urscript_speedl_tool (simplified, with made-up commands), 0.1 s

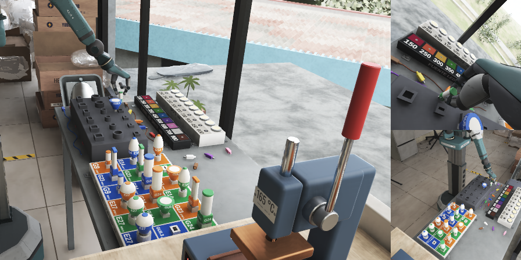R -282 648 1720, 0 100 0, 97 0 23, 8, tips 15 30 125, 16 62 126, 7 44 74. Base. Camera 787, 4 42 90, 100 -10 0

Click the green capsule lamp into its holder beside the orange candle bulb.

speedl(in_tool([0.000, 0.000, 0.000, 0.00, 0.00, 0.00]), a=5)
rq_move(255)
set_thumb([0.000, 0.000, 0.000])
set_index([-0.001, -0.011, 0.001])
set_middle([0.000, 0.000, 0.000])
set_base([0.000, 0.000, 0.00])
